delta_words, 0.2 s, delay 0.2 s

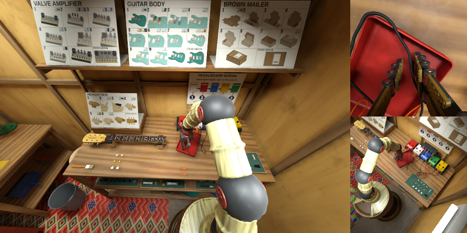R 86 875 515, 0 100 0, -98 0 -18, 22. Base. Camera 900, 0 71 70, 100 0 0

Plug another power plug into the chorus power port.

R right 7 down 3 near 8 ccw 3 B500500500
